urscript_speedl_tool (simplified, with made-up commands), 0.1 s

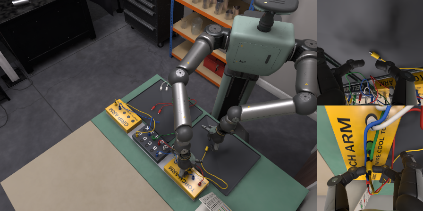R 136 1196 449, 19 97 -16, 63 0 78, 8, tips 0 -15 129, 23 78 145, 0 10 131, -23 87 141. L 271 1216 621, -22 98 4, 13 7 -99, 23, tips 0 21 129, 23 -102 129, 0 -20 131, -23 -102 129. Base. Camera 1271, -1 81 59, 100 1 0

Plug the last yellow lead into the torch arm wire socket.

right: speedl(in_tool([0.001, 0.003, -0.002, 0.00, 0.00, 0.00]), a=5)
right: rq_move(255)
right: set_thumb([0.000, 0.000, 0.000])
right: set_index([0.000, 0.000, 0.000])
right: set_middle([0.000, 0.000, 0.000])
right: set_ring([0.000, 0.000, 0.000])
left: speedl(in_tool([0.000, 0.000, 0.000, 0.00, 0.00, 0.00]), a=5)
left: rq_move(209)
left: set_thumb([0.000, 0.000, 0.000])
left: set_index([0.000, 0.000, 0.000])
left: set_middle([0.000, 0.000, 0.000])
left: set_ring([0.000, 0.000, 0.000])
set_base([0.000, 0.000, 0.00])
